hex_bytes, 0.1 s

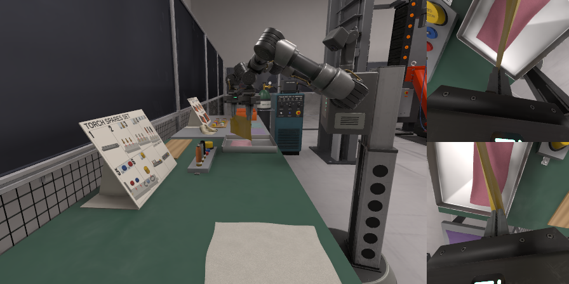R 123 162 1433, 0 100 -1, -94 0 -33, 2. L 191 162 1249, 0 100 0, 94 0 33, 2. Base. Camera 349, -1 23 97, 100 3 0

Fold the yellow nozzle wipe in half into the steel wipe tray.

7F57CC8018057F5846F928117E97FB800802846FB6800800800
